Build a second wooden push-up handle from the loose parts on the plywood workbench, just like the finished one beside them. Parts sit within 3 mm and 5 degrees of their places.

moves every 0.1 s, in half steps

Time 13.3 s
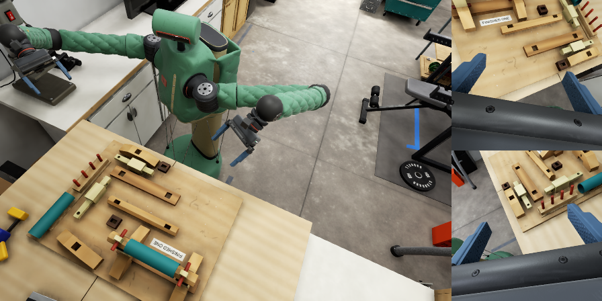C556 R354677432565552445434504425110e283716562 L513680370436567462445495583110e629698471

R500498504 L500496504
B499503503
B495510510
B490519520
B485528531
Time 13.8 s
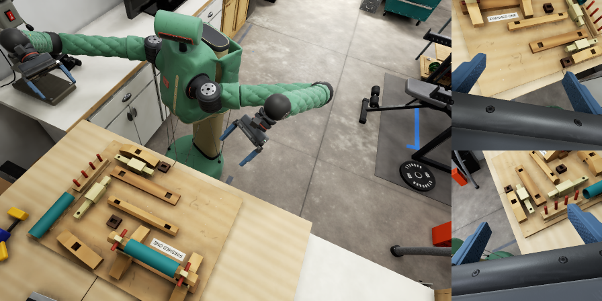C556 R362677426568551448437504422110e287716555 L524680370438567459442495581110e635698474

R514494499 B481537540
B477544547
B474550553
B471553558
B471553558
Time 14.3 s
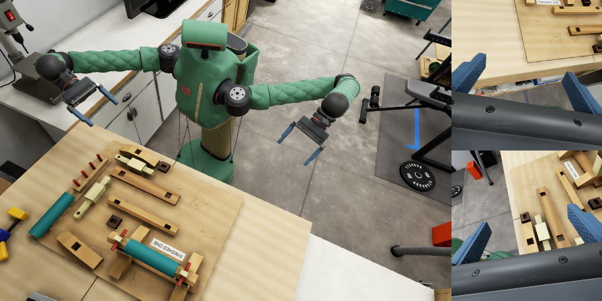C556 R413677399576552461452504412110e312716515 L582681373446567449428494569110e669698495

B471553558
B473551556
B475547552
B478541544
B483533535
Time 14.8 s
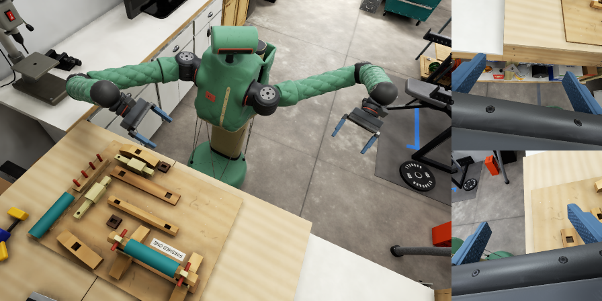C556 R465677383582552475468504405110e346716478 L636680387455567440417494555110e700698524

B488524526
B493514516
hold
hold
hold
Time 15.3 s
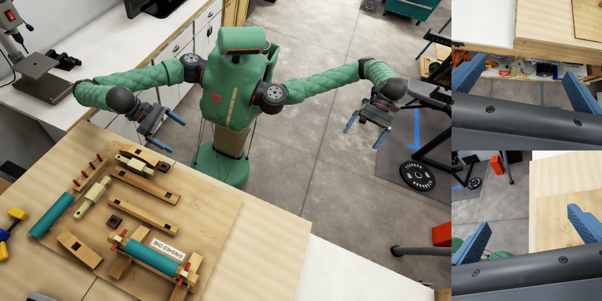C556 R474677380583552478472504404110e356717470 L645680391458567438415495552110e708697532

hold
hold
L508500505
hold
hold
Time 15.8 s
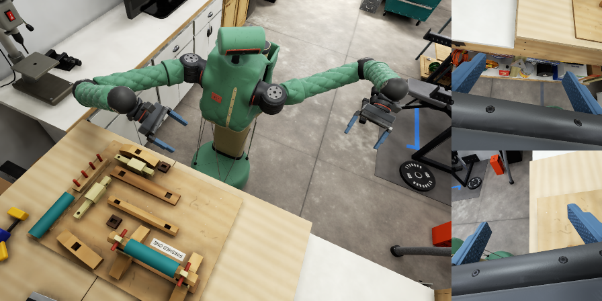C556 R476677380583552478472504404110e357716469 L646680392458567438415495552110e708698533

hold
hold
hold
R502492504 L502494504
R500486504e502490496 L500486504e501484492
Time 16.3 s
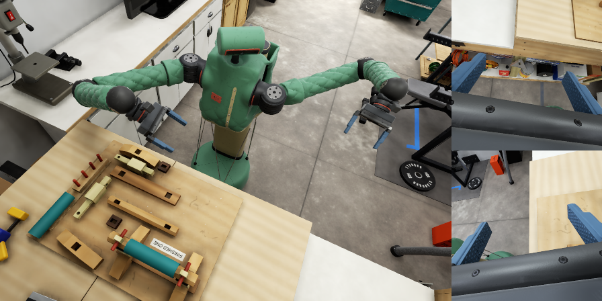C556 R476676380583552478472504404110e357716469 L646680391458567438415495552110e708698532

R498476504e502480496 L498474504e501472492
R498466504e502470496 L498464504e503462492
R498458504e503462494 L498458504e503456492
R500450504e503456494 L500450504e503450492
R500444504e505450494 L500442504e501446490
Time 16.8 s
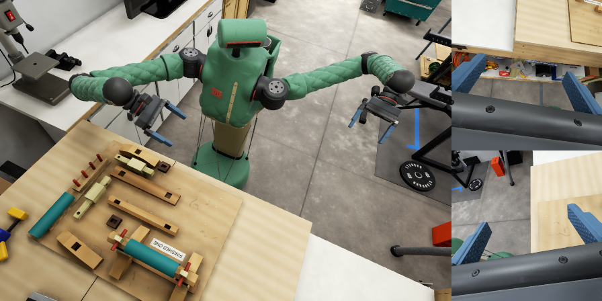C556 R475666380583552478472504404110e357707469 L646670391458567438415495552110e708689532

R500444504e505454492 L500444504e501450488
R498450504e505458494 L498450504e501452488
R498460504e503464494 L498458504e503458492
R498454504e503460494 L498454504e503454492
R498450504e503456494 L498450504e503450492
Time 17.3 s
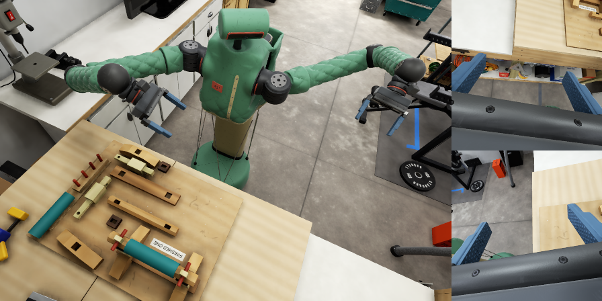C556 R475654380583552478472504404110e357696469 L646658391458567438415495552110e708678532

R500448504e503452494 L500448504e501446492
R500452504e502454496 L500450504e501448492
R500454504e503458494 L500454504e501452492
R498452504e503458494 L498452504e503452490
R498452504e503458494 L498450504e503452490
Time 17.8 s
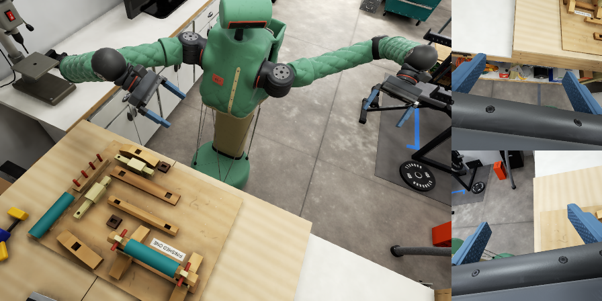C556 R475642380583552478472504404110e357684469 L646646391458567438415495552110e708666532

R498454504e502458496 L498452504e503450492
R498454504e502458496 L500454504e501450494
R500454504e503458494 L500454504e501452492
R500454504e505458494 L498454504e503454490
R500454504e503460494 L498454504e503454490
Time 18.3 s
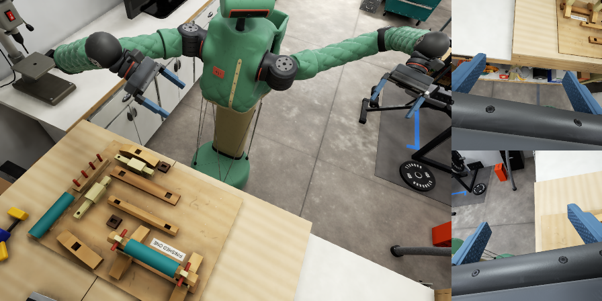C556 R475631380583552478472504404110e357672469 L646635391458567438415495552110e708655532

R498452504e503458494 L498452504e503450492
R498450504e503456494 L499450506e501450492
R498454504e503458494 L499452506e501452492
R499454506e503458494 L500452504e503452490
R500454504e503458494 L498452504e503450490
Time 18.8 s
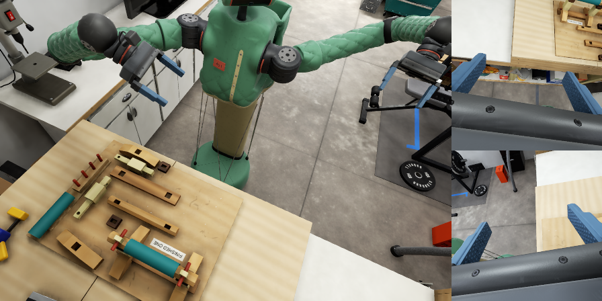C556 R475620380583552478472504404110e357661469 L646623391458567438415495552110e708643532

R498450504e503454494 L498450504e503448490
R498454504e502456496 L498456504e501450492
R497462506e502462496 L498462504e501456494
R499472506e502472496 L498470504e503464494
R500482504e503484494 L500480504e503476492
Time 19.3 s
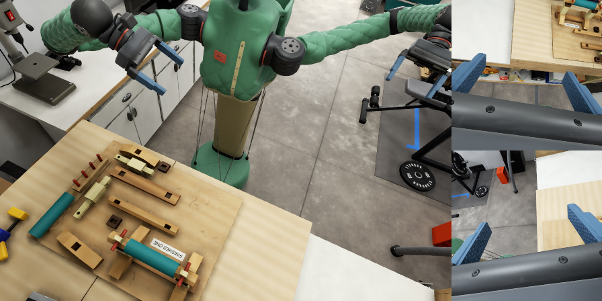C556 R475611380583552478472504404110e357651469 L646614391458567438415495552110e708633533

hold
R498496504 L500496504
hold
hold
hold
R490526501500500504500 L480516494e516520459
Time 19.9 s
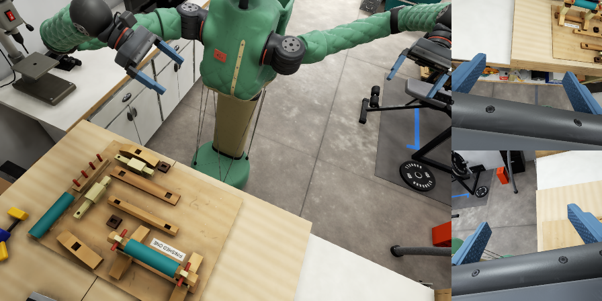C556 R475610380583552478472504404110e357650469 L646614391458567438415495552110e708632533

R482558498501502508500 L460538480502500498500e524524442
R473590491503504510500 L441560464504500496500e518500435
R469602489505504511460 L432568459505500494500e509472447
R463612490505502513460 L426574459e507470444
R465610493503502512460 L425574461502500496500e506466436
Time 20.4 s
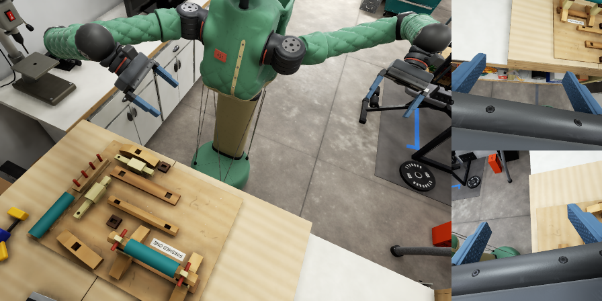C556 R469633378577559478470504405107e353657475 L632629382460569440415496552110e711631520

R467608493503504512460 L427574461504498496500e507464426
R471608493503504512481 L429574461504498496500
R471608493503502514500 L431574461502500496500
R469610491503502514500 L432574459502500496500
R467606491503504512500 L430574459502500496500
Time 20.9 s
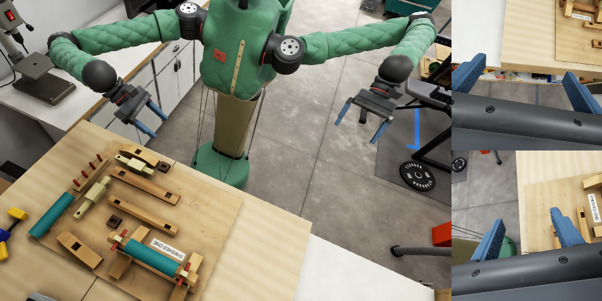C556 R461661375570568478467503406066e350667480 L614649371463573442414497551110e712623502

R465610491505504513500e497532512 L428574457504500496500
R465608491503504512500e497528512 L428572459504500496500e501506367
R467606491503502512500e499530508 L430572459502500496500e499524363
R469608493503502512500e501534506 L429574461502500496500e495542357
R469608493503504512500e501536506 L430572459502498496500
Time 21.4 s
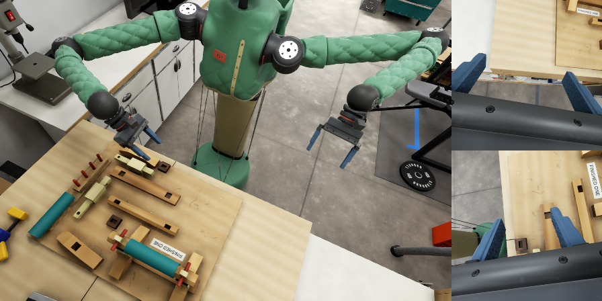C556 R453690371561576478464502407066e349675485 L596669359465576445414498551110e712624471

R467608491503504512500e504534502 L430574459502498496500
R467610491503504512500e504534502 L428574459502500496500
R467606491503502512500e506530497 L430572459504500496500
R467608493503502512500 L430572459
R467606493505504515500 L428574459502498496500
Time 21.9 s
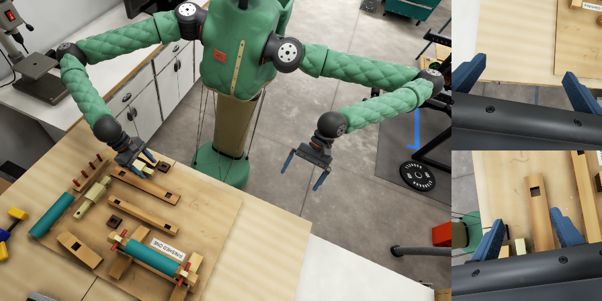C556 R445719368552583479462501408066e349683487 L578689347468579448414498551110e707648437

R469600493503504512500 L430574459502500496500
R474580496503502510500 L431572461504500496500
R482556498501502508500 L435568464504500496500
R492526501 L446552473502498496500
L462536480
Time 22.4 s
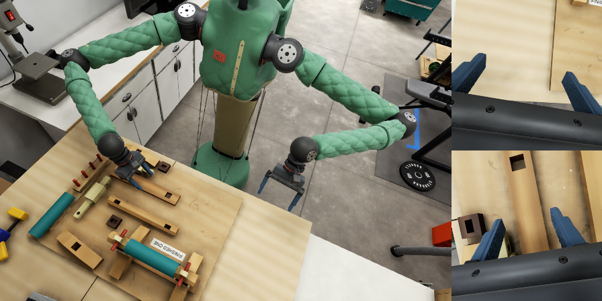C556 R439738366545587480460500409066e350688487 L561708336471582450413499550110e693678414

L478516494
R500494504 L494504501
hold
hold
hold
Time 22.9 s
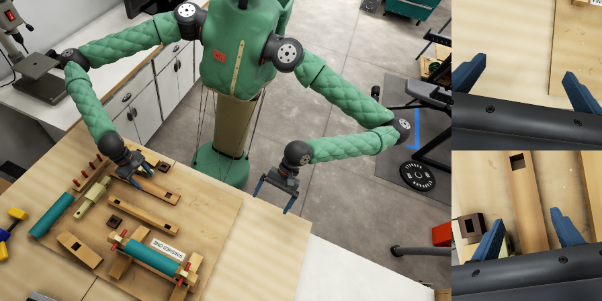C556 R439738366545587480459500409066e350688487 L559710335471582450413500550110e690682411

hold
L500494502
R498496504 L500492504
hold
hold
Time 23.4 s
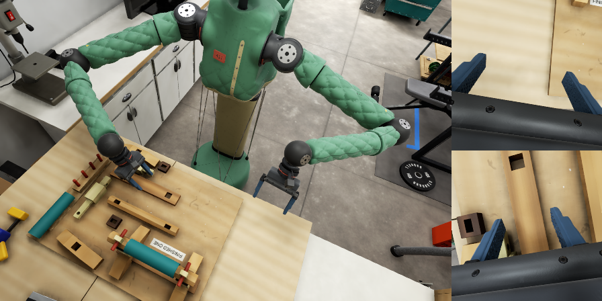C556 R439738366545587480459500409066e350688487 L559710335471582450413500550110e690682411

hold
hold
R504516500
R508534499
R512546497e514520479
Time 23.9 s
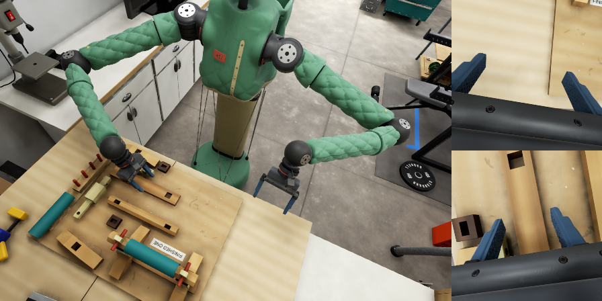C556 R440742365545587480459500409066e351690486 L559710335471582450413500550110e690682411

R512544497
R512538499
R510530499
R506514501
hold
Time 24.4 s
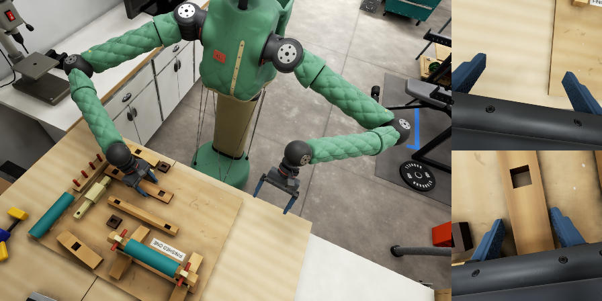C556 R443750364545587480459500409066e353694484 L559710335471582450413500550110e690682411

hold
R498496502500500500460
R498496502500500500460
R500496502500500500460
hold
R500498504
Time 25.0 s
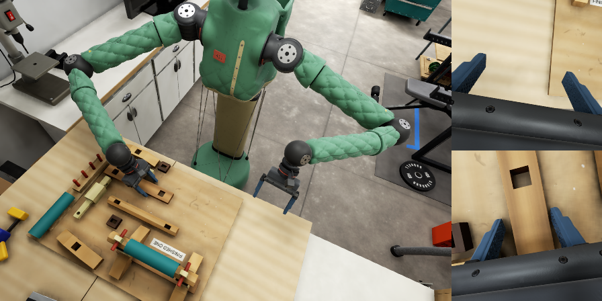C556 R443750364545587480459500409066e353693484 L559710335471582450413500550110e690682411

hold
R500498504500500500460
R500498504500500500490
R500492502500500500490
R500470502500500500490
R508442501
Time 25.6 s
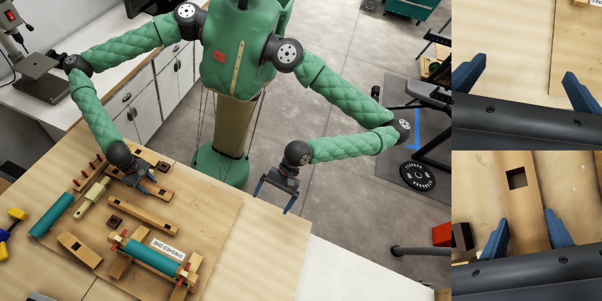C556 R443749364545587480460500409050e353693484 L559710335471582450413500550110e690682411

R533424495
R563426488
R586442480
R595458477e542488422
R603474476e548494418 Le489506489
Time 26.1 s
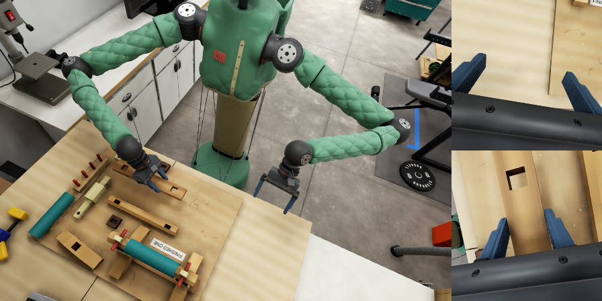C556 R460733360545587480460500409050e358688471 L559710335471582450413500550110e690682411

R601484475e552502423
R605494476e560510419
R603502478e564510420
R603512478
R601524477
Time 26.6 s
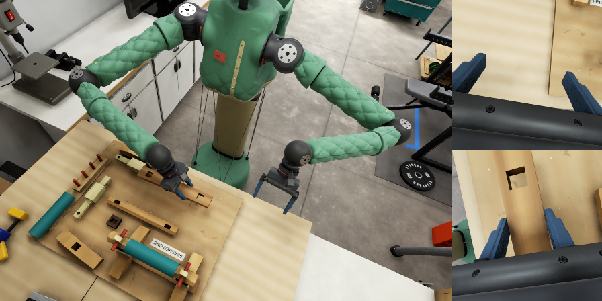C556 R486733353545587480460500409050e371688453 L559710335471582450413500550110e690681411

R584540480498502500500
R568552486
R539550494
R514542501
R500522504
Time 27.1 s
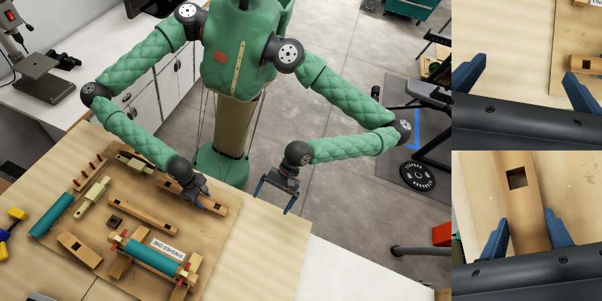C556 R501745349545587479459500409050e381696445 L559710335471582450413500550110e690681411

hold
hold
hold
hold
hold
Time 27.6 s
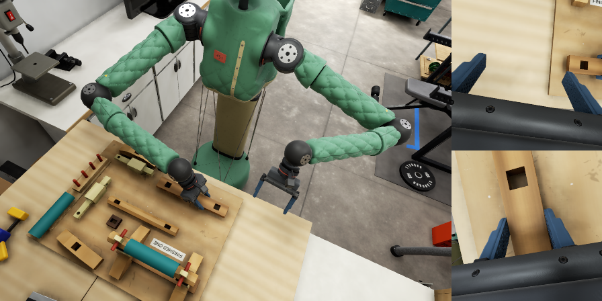C556 R501747349545587479459500409050e382696445 L559710335471582450413500550110e690681411

hold
hold
R497494506
hold
hold
hold
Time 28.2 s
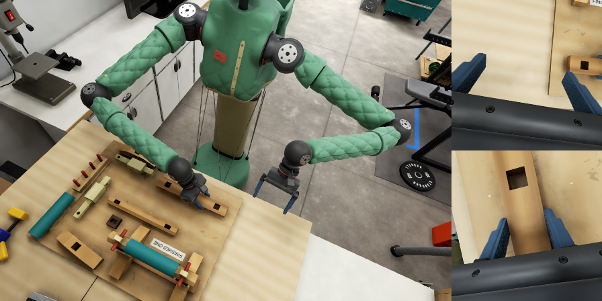C556 R501747349545587479459500409050e381696445 L559710335471582450413500550110e690681411

R519502494502500502500
R536506485504502504500
R540514484
R525516490
R510512499500500502500
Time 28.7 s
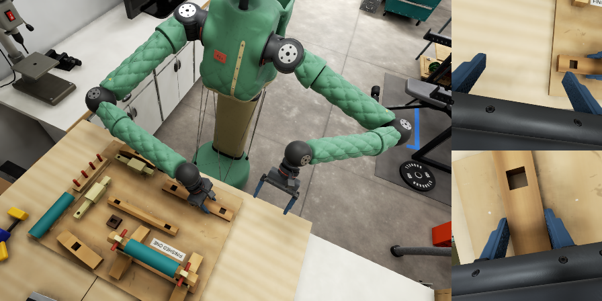C556 R508750346543588481458501409050e388697440 L559710335471582450413500550110e690681411

R500504502500500500516
R498502504500500500500
hold
hold
R496494504
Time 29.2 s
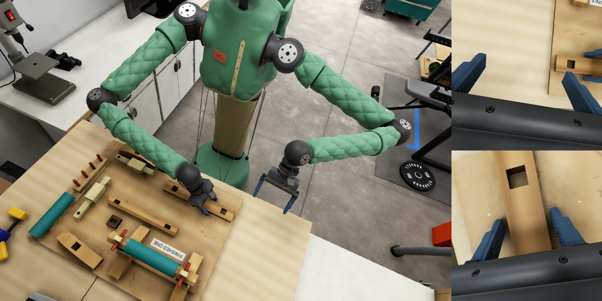C556 R508751346543588480458500409065e388698440 L559710335471582450413500550110e690682411

R487474509
R472450515500502500500 L493496505500502500500
R453436528498508500500e464468521 L470498519500510498500
R436440540498516500500e448468537 L441504533500518498500
R421450551498524498500 L413510546500526498500
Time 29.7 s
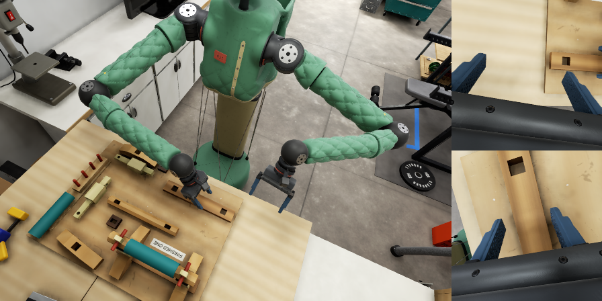C556 R499740351542588477453500412066e379691446 L553711338469582452417500555110e687685407

R412458558498530498500 L399512553500530496500
R408464562498534498500 L392514556500532496500
R410464562498534500500 L392514556500532498460
R412464560498532500500 L396516556500532498460
R410460562498532500500e442478581 L396514556502532498460
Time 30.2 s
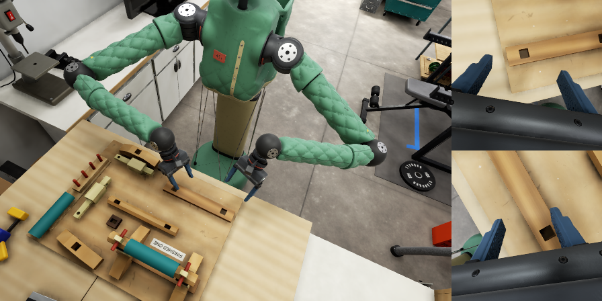C556 R477731365535587464430499429066e361687466 L527715351459583462435502576083e669701394

R408462562498532498500e444478587 L394514556502532498475
R410464562498530498500e447480589 L394514556500530498500
R408464562498530500500 L394514556500530498500
R406462563498530500500 L394514558500530496500
R408462564498530500500 L394514558500530498500e394534458
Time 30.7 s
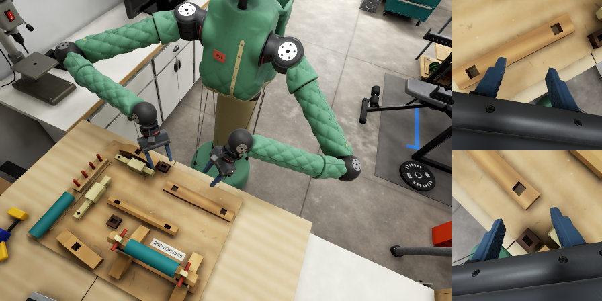C556 R453722381524586454413498451066e347681491 L500720365453585476458502591058e645714382

R410464564498530500500 L396512556500530498500
R410464562496530500500e468478599 L398514555502530498500
R410464562498532498500e472476600 L398514557502530498500
R410462562498532498500e479476598 L396514556500530498500
R410462562498532500500e483474597 L398514555500530498500
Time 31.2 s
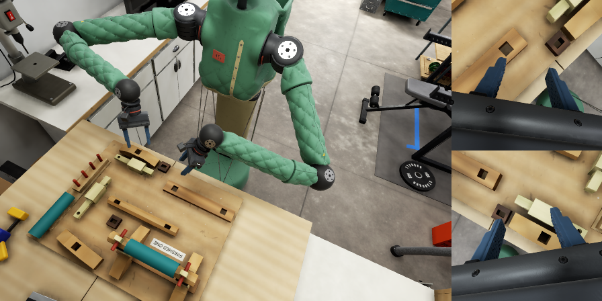C556 R429713396512584447403499476066e339675519 L473724379450586489483502599058e618720374

R408464564498532500500 L398514555500532498500
R410464564498530500500 L400516557500532498500
R410462562498532500500 L400512557500532498500
R414462562498532500500 L402514555502530498500
R412462562498534500500 L402514555502532498500
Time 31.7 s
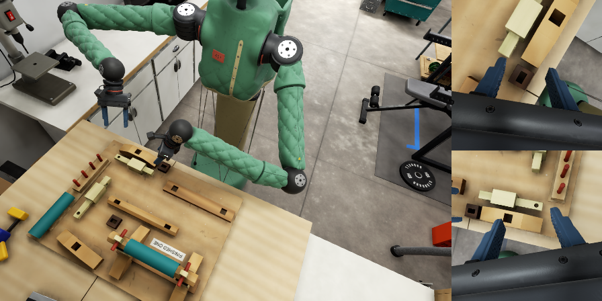C556 R405704412497583444400499505066e337668547 L446728393451587504512502599058e589724371

R418464559498532500500 L405512553500532498500
R435472546498526500500e506480569 L405514553500532498500
R453478534498518500500 L407512551500530498500
R478486518500510500500 L430510540500524500500
L451506530502518500500
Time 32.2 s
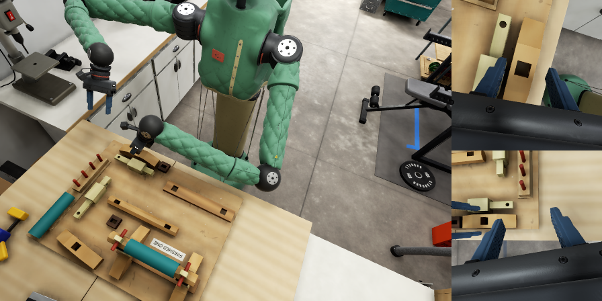C556 R389698423487582445403500524066e339664564 L422732406456588517537501593058e564723372

L479502514
R506496499
hold
hold
hold
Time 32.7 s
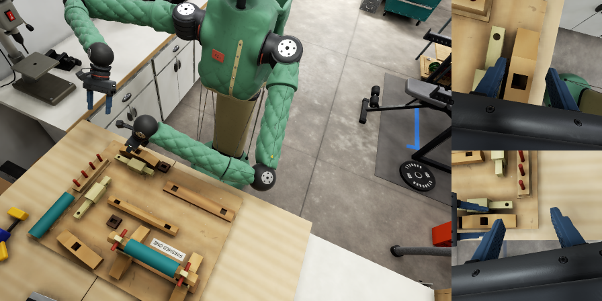C556 R389698423486582445403500525066e338664564 L418733407457588520541500591058e560723372

hold
R504498500
L506498501
R506498501
L506496501
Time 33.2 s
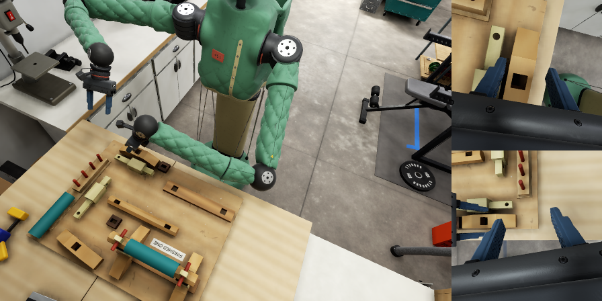C556 R389698423486582445403500525066e338664564 L419733407457588520541500591058e560723372

hold
hold
L500516502498502500500
L496534502
L494544501
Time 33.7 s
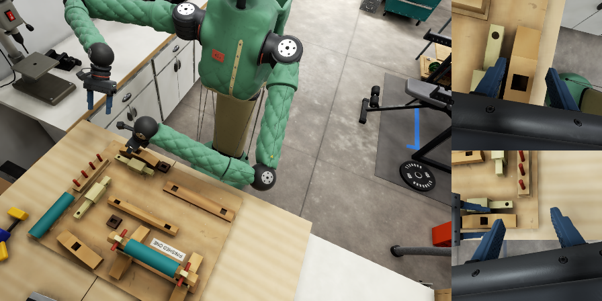C556 R389698423486582445403500525066e338664564 L418736407457588519542501591058e560724373

L494542501
L494538503
L493526505
L495512506
L500502502
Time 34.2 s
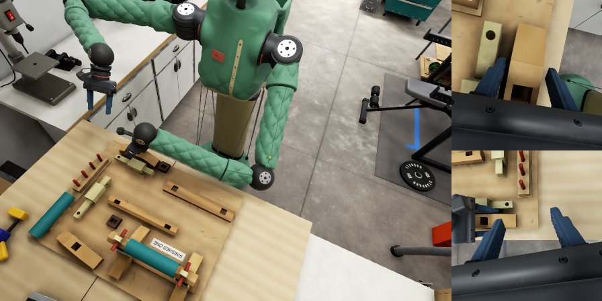C556 R389698423486582445403500525066e338664564 L416745408457588519542500591058e560728375

hold
L504498500500500500460
L504496502500500500460
L504496502500500500460
L502496502500500500460
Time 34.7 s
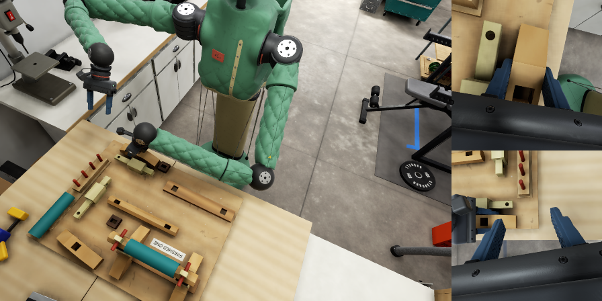C556 R389698423486582445403500525066e338664564 L416745408457588519542500591042e560728375

L502498500500500500490
L504498500500500502490
L504492500500500502490
L506470503
L514444503500496500500
L540434502500486500500e513484489
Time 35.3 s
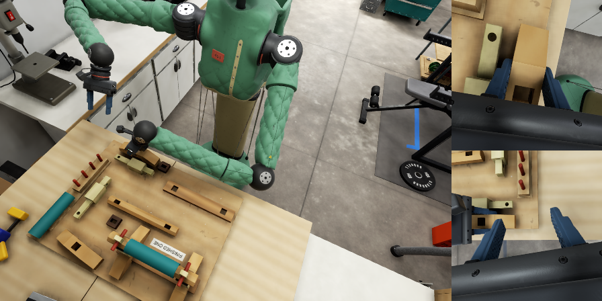C556 R389698423486582445403500525066e338664564 L417740408456588519541500591042e560726374

L566444500500474500500e539496492
L583460492500466500500
L586468482500462500500
L591476470500460500500
L594480463500462500500
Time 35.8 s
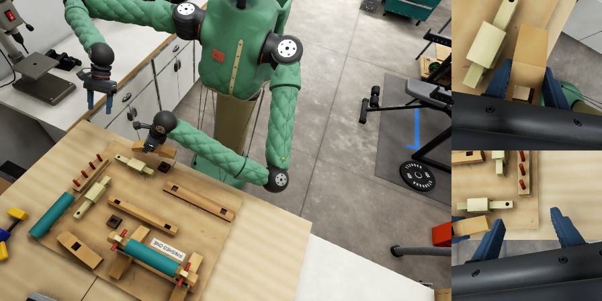C556 R390698423486582445403500525066e338664564 L436730405452588506513501599042e577726372

R502498500 L597484455500462498500
L599484451500462498500
L604486446500462500500
L604490444500464500500
L604492438500464500500
